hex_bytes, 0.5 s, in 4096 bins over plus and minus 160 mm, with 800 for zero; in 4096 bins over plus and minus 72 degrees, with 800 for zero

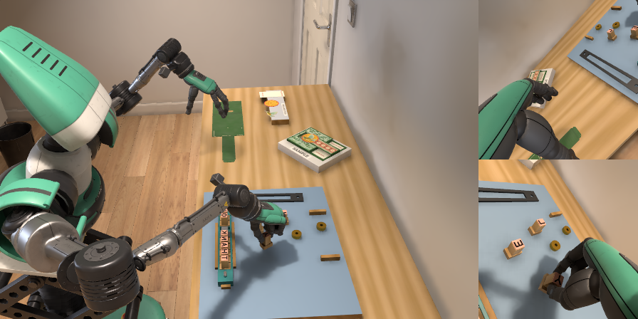R 43 812 833, 0 100 0, 84 0 54, 4, tips 15 34 124, 16 62 125, 7 44 65, -10 42 57, -21 40 52. L -127 668 1246, 1 100 0, -98 0 21, 96, tips 15 12 123, 21 -106 124, 4 -106 125, -13 -107 122, -28 -104 102. Base. Camera 899, -2 56 83, 100 3 0

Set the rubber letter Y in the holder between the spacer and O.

98B78879D7FC7FD3FEFFF80080080080080080080180D7ED7F480A7FC7F58197EB800800800800800800000800800800800800800800800800800800800800800800800800800
